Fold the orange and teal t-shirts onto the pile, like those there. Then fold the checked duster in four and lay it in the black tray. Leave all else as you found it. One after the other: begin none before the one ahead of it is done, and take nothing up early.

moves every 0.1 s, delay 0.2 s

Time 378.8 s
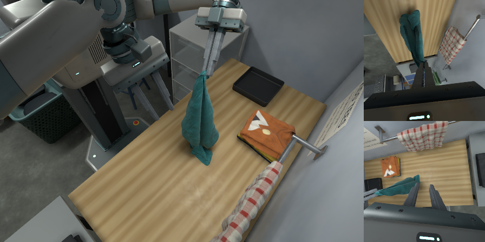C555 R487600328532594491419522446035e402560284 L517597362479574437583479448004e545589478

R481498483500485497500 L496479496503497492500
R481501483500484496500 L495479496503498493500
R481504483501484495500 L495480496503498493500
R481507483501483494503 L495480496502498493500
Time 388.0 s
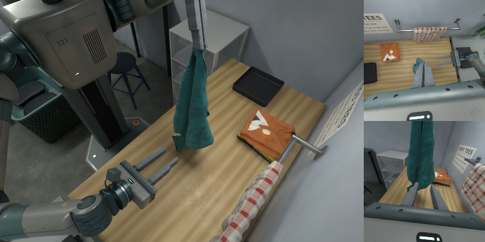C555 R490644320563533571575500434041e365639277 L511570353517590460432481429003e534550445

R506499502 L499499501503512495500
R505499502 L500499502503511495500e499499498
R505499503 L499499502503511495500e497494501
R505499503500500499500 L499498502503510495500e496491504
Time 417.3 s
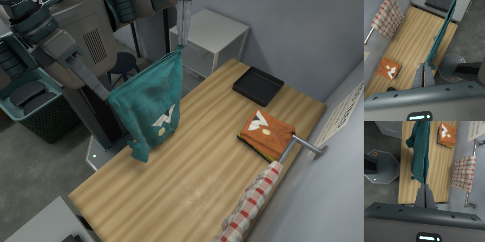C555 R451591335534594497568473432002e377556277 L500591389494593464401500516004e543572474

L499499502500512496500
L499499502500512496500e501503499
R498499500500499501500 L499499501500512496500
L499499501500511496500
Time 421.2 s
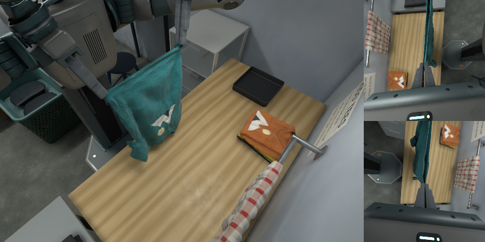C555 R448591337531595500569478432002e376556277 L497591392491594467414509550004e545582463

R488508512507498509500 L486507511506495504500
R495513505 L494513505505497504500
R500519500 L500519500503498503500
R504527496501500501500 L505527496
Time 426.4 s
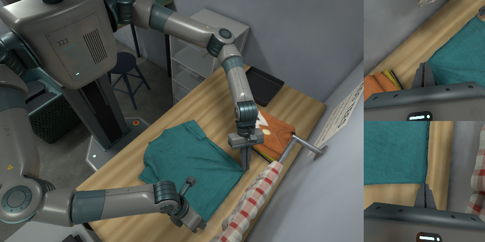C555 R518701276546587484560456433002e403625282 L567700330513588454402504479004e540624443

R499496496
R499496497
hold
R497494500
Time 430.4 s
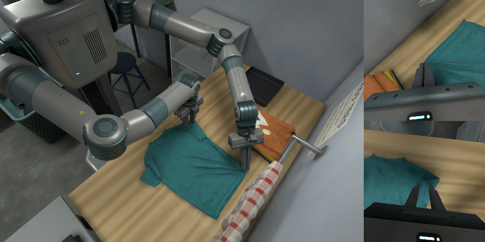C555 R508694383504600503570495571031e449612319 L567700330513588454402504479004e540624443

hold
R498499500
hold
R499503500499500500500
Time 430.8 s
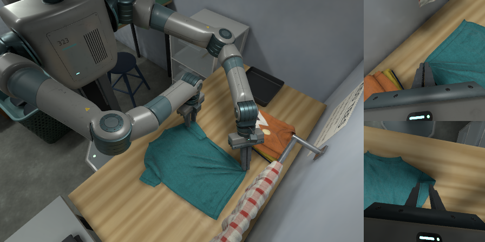C555 R510696386503600503567495574031e450613322 L567700330513588454402504479004e540624443

R500510499499499501500
R501517497498499502500
R502520496498499502500
R501517497498500502500
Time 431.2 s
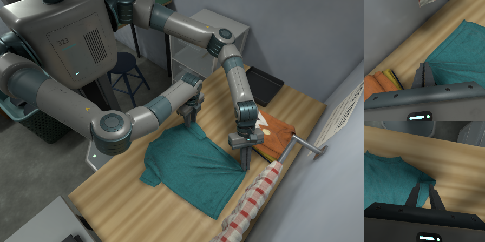C555 R510697386503600502567496574031e450614323 L567700330513588454402504479004e540624443

hold
R499503500499500500497
hold
hold
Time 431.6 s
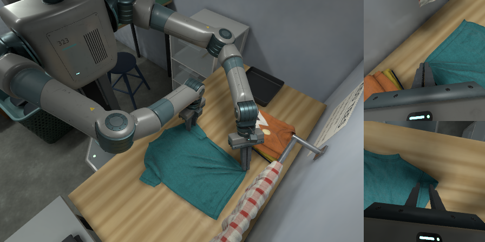C555 R511703385500600500566500575031e451617326 L567700330513588454402504479004e540624443

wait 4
R499500500
R499501500
hold
hold
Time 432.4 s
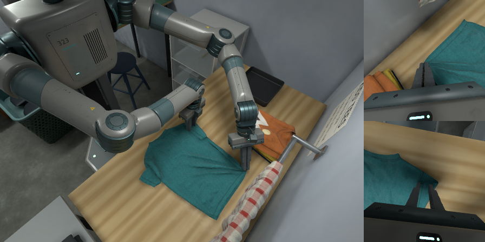C555 R511703385501600500566500575028e451617326 L567700330513588454402504479004e540624443

hold
R498500500
R498501500
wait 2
R499500499
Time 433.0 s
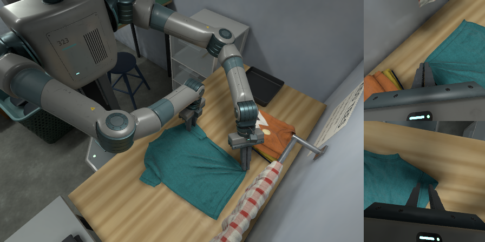C555 R511704385500600500566500575028e451618326 L567700330513588454402504479004e540624443

R498500499
R498501498500500500497
R497501498
R497501497500500500496
R496501497
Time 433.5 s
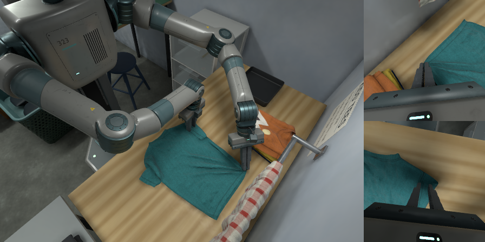C555 R510704384501600500566500575025e451618326 L567700330513588454402504479004e540624443

R497501497500500500496
R497501497
R497501498500500500496
R496501497
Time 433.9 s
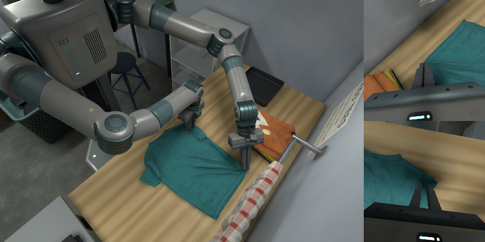C555 R510704384501600500566499575017e451618325 L567700330513588454402504479004e540624443

R496501497500500500496
R496501497
R497501498500500500495
R497501498500500500495
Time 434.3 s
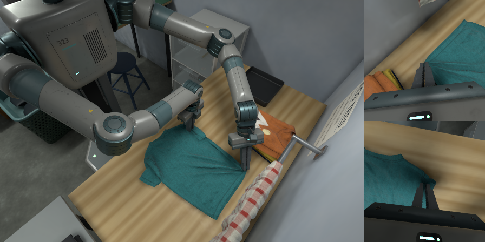C555 R509704383501600500566499575010e450618324 L567700330513588454402504479004e540624443

hold
hold
hold
R498501499499500501490
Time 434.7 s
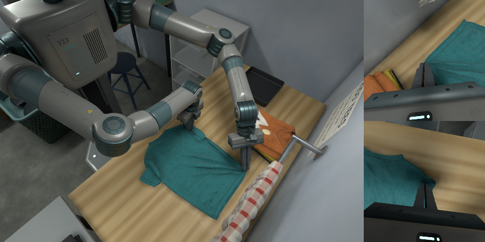C555 R509704383501600501566499575004e450618323 L567700330513588454402504479004e540624443

hold
hold
hold
hold
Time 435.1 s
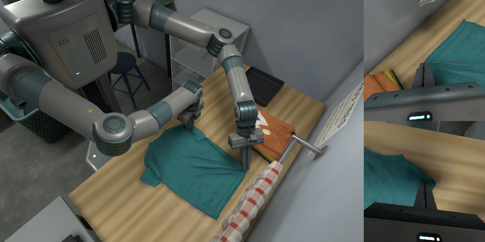C555 R509704383500600500566500575003e450618324 L567700330513588454402504479004e540624443

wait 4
R497494497501501499500 L498497499500499499500
R496487495503501497500 L497494497501499499500
R494480492505501496500 L495492495501498499500
R492477490506500495500 L494490493502498499500
R488478486506500495500 L492489492502497499500
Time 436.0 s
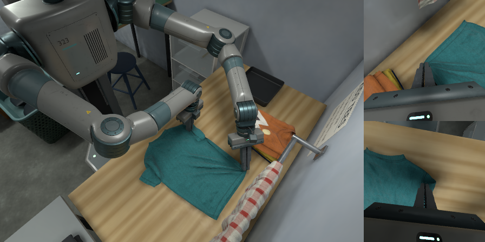C555 R508702381502600502567497574003e449617322 L566699329514588455403505478004e540623442

R486479483506500495500 L491489491503497498500
R485482481507500495500 L490490489503497498500
R484486480506500495500 L490492489503498498500
R484491482506500496500 L489493489503498498500
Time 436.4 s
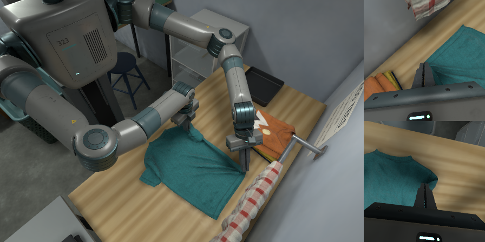C555 R505695377508599509566488574003e443614311 L564696327517589458403507475004e540621439

R486494484504500496500 L491494491
R490496490503500498500 L494495494
L496497497
hold
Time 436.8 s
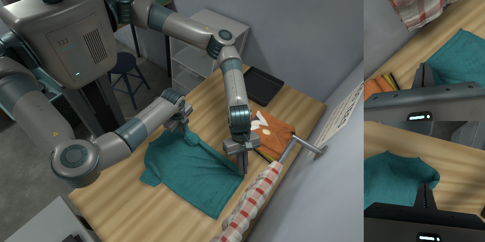C555 R500692370514598515565480573003e433614301 L561694323520590461404510473004e539620434

hold
hold
hold
hold
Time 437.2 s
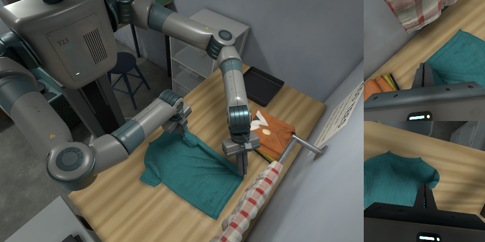C555 R499691370514598516565479573003e432614299 L561694323520590461404510473004e538620433

hold
R495500495502500498500 L496500497501499499500
R491500490503500497500 L494500494502499499500
R486502484505500495500 L490501490502498498500
R483503481506500494500 L488502488503498498500
R482506479508500493500 L486505487503498497500
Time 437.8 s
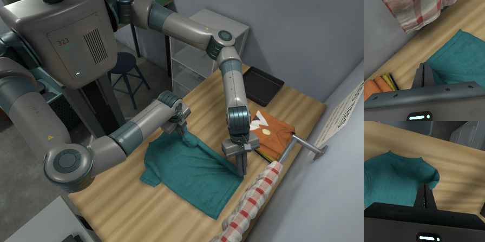C555 R498692369515597517565477572003e429614297 L560694322521590462404510473004e538620431

R482508479508500493500 L487506486503498498500
R483511480508500493500 L487508486503497498500
R484514483507500494500 L488510488503497498500
R487515486506500495500 L489511490503498498500
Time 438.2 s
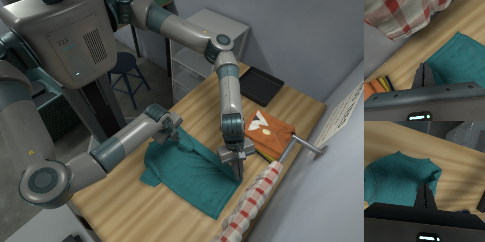C555 R492693362522594525563467570003e416619288 L556696317524591465405514471004e535620425

R489513489505500496500 L491509492502498498500
R494508493 L495505495
L496502498
hold
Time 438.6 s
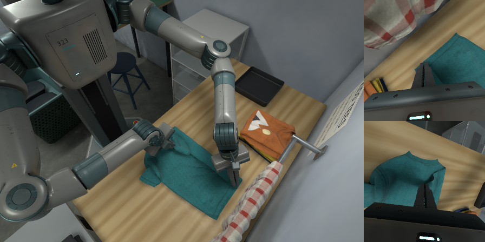C555 R488698356528590532560457567003e403625282 L553700313527591469407517469004e532622418

hold
hold
hold
hold
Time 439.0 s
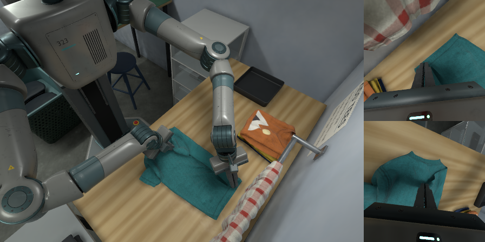C555 R487700355529590533560456567003e402626282 L552701313527591470407517468004e531622417

R499499501500500500523 L500498501500500500522
R499498501
R499497501 L500497501
hold
L499497500
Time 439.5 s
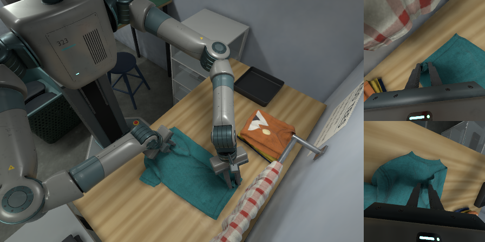C555 R487699355529590533560456567026e402626282 L552700313527591470407517468026e531622417

R498499499 L499496500
R492501493501500499500 L497490498499499500500
R485502485501500498500 L494483495499498501500
R480501479 L489477490498496502500
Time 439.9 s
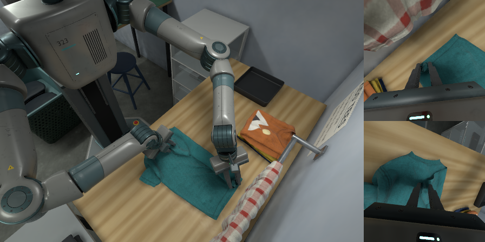C555 R487699355529590533560456567026e401625281 L552700313527591470407517468026e531622417

R478497476500501500500 L483475485498494503500
R479488476498502504500 L473475478499491504500
R480480476495503507500 L465475471499488505500
R479474473492504509500 L459480468499485505500e476491458
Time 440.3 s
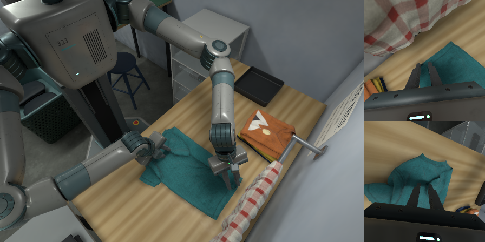C555 R480699348530589533560455566026e393625278 L548693309527591469408514463026e531619415

R475476468490505511500 L459487469498483505500e474495459
R470480463488506513500e499465493 L463496473498482505500e473499462
R467486459486507515500 L469502477498483505500
R468493461486507515500 L476508482498484504500
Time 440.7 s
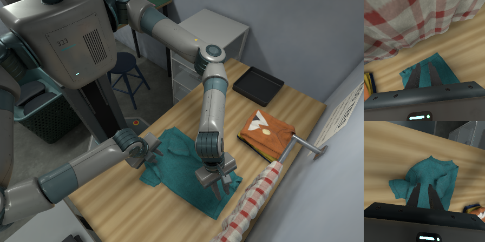C555 R473691338522595523567468566026e389616274 L535687298526593473416508447026e524616403

R472501466487506514506 L481512484497485503503
R477511474488505511500 L485517487497487503500
R482519480490504509500 L489520489497489503500
R489516488 L493516494498493502500
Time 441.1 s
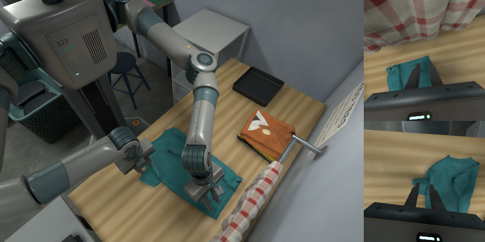C555 R462690325507600507576490564032e389607273 L526690291527593476428503431029e516617393

R495509494497501503500
hold
hold
hold
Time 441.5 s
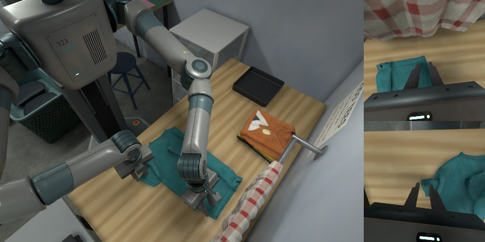C555 R458695320500600500578499562032e390608273 L524695288526593476433500426029e511621389

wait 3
R500499502
R501499503
L500498502
hold
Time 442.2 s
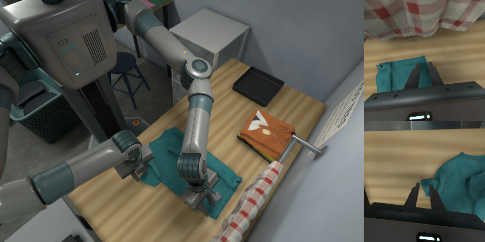C555 R458695320500600500578500562032e390608273 L524695288526593476433500426029e511621389

hold
L500499502
hold
R500500501 L500500502
R501508501 L500508501
R501516500 L501516501500500500497
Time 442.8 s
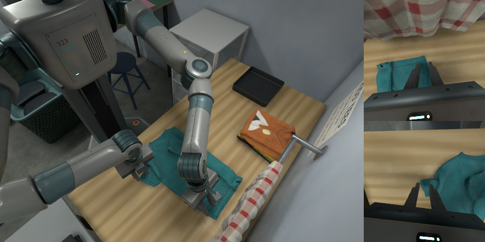C555 R459695320500600500578500562032e391608273 L524695289526593476433500426029e511621390

R501523500 L501523501501500501497
R501523499499501500500 L501523501
R501516499 L500516501
hold
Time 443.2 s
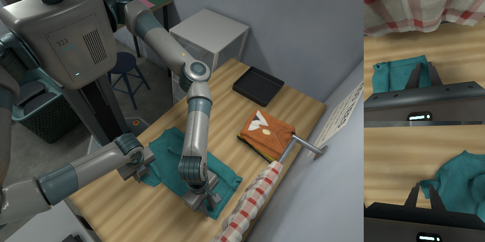C555 R459701320500600500578500562032e391611274 L525701288526594477433500426026e510624389

R500501501500500500497
R500499502500500500496
L500499501
R500499501500500500503
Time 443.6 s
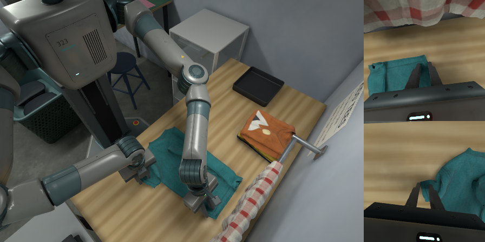C555 R459704320500600500579500561028e391613274 L525704288526594477433500426026e508626388

hold
hold
hold
hold
R500500501 L500500501
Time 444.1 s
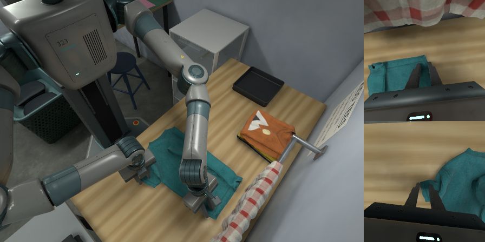C555 R459704320500600500579500561031e391613274 L525704288526594477433500426026e508626388

R500502501 L500501501
R500503501
R500503501 L500501501
hold
L501502501
hold
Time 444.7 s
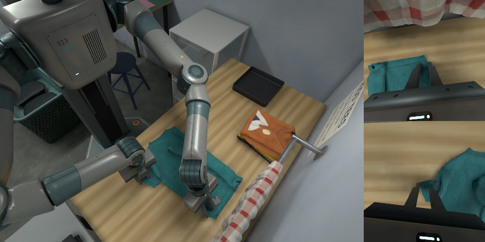C555 R459704320500600500579500561031e391614275 L525704288526594477433500426026e508626388

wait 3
R500502502 L501502502
R501502502499500500495 L501502503500500500497
R502502503 L502502503
R502502503499500501490 L503502504500499500495
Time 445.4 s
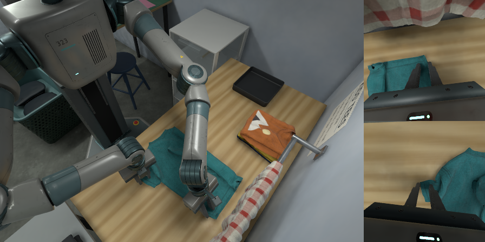C555 R459704320500600500579500561031e391614275 L525704288526594477433500426026e508626388

R502502503500500501490
R502502503500500501490 L502502504500500500497
R503502504 L502502504
R502502504500500500490 L503502504500500500496
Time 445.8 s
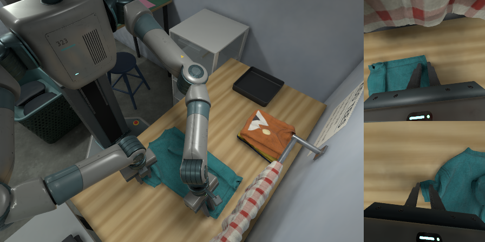C555 R460704320500600500579500562031e392614275 L525704289526594477434500425017e508626388

R502501503 L503502505
R502502503500500500497 L503503504501500500497
R502502504 L502503505
R502502504499500500495 L502502504500500500495
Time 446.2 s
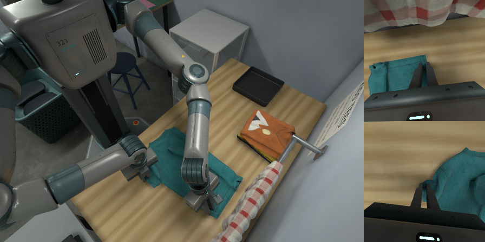C555 R461704321500600500579500562011e393614275 L526704289526594477433500425010e509626389

R501502503499500500495 L502502504500500500495
L502503503
hold
hold
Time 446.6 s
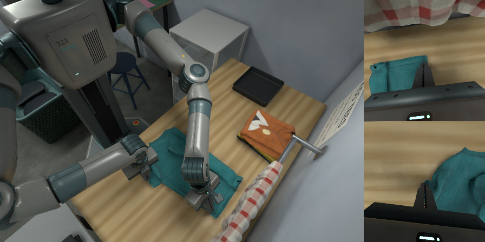C555 R462704322500600499579500562004e394614276 L526704290526594477433500426002e510626390

hold
hold
R500501502 L501502503
hold
R500502502 L501503503
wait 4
